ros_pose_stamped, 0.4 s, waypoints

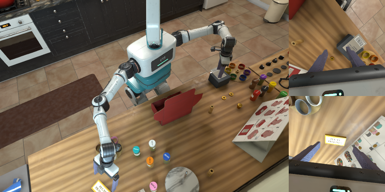R 471 -738 124, 6 -37 -93, 98 17 -1, 127. L 431 293 180, 1 1 -100, -65 76 0, 72. Base. Camera 837 -669 1166, -50 35 -80, 65 76 -7
right_pose: {position: {x: 0.4713, y: -0.7375, z: 0.1237}, orientation: {x: 0.631, y: 0.752, z: -0.126, w: 0.145}}
right_gripper: {position: 0.1273}
left_pose: {position: {x: 0.4315, y: 0.2932, z: 0.1799}, orientation: {x: -0.344, y: 0.939, z: 0.004, w: 0.007}}
left_gripper: {position: 0.0717}
base: {forward: 0.0000, left: 0.0000, turn_left: 0.000}

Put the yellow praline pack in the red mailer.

right_pose: {position: {x: 0.4688, y: -0.7397, z: 0.1243}, orientation: {x: 0.631, y: 0.751, z: -0.125, w: 0.145}}
left_pose: {position: {x: 0.4308, y: 0.2914, z: 0.1807}, orientation: {x: -0.344, y: 0.939, z: 0.004, w: 0.007}}
base: {forward: -0.0024, left: 0.0001, turn_left: -0.004}
